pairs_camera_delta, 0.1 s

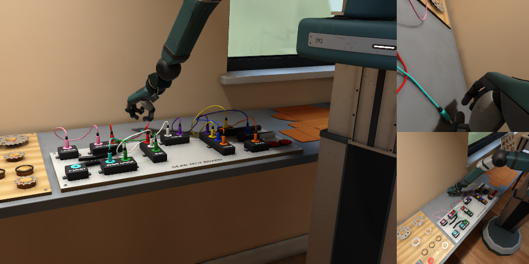R -193 -39 1366, 3 83 56, -91 -21 37, 7, tips 17 31 106, 18 63 108, 6 43 74. Base. Camera 426, 2 -95 -31

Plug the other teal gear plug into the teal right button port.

position x=+0 y=+1 z=+0 rotation rx=+0.0 ry=-0.1 rz=+0.1 grip=-1 thumb thumb_x=+0 thumb_y=+0 thumb_z=+0 index index_x=+0 index_y=+0 index_z=+0 middle middle_x=+0 middle_y=+0 middle_z=+0 | base forward=+0 left=+0 turn_left=+0.0
